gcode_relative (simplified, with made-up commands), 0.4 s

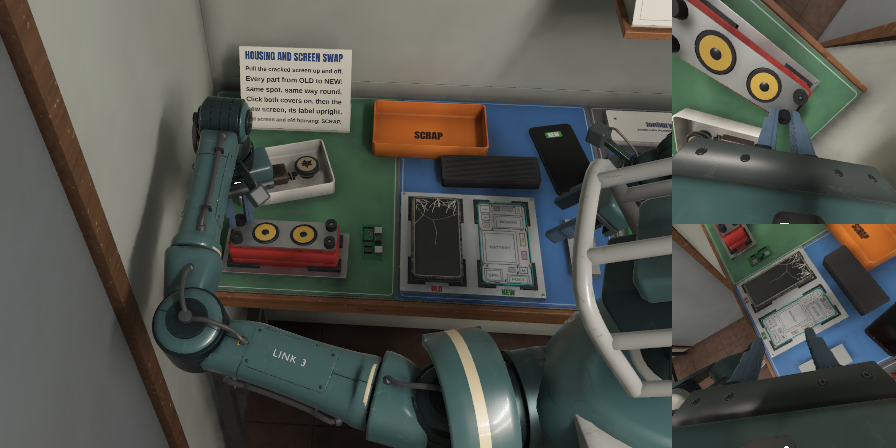R 349 -29 136, 30 51 -81, 86 -51 -1, 57. L 488 433 70, 0 0 -100, -15 99 0, 16. Base. Camera -308 417 1010, 62 -11 -77, -17 -98 0

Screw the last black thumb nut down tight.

T2 G91 G1 X0.0 Y0.0 Z0.0 A0.0 B0.0 C10.9 S31.4
